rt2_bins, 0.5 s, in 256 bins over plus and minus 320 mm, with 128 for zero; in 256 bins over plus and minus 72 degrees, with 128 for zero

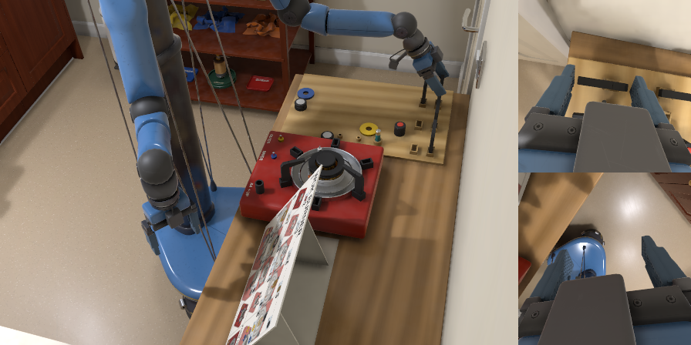R 403 -487 146, 4 -3 -100, -34 -94 2, 94. L 641 423 83, 54 19 -82, 33 -94 0, 76. Base. Camera 1166 -1031 1259, -46 52 -71, 80 60 -8

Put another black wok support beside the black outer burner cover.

0 128 128 128 128 128 128 0 128 128 127 128 128 128 157 128 128 128
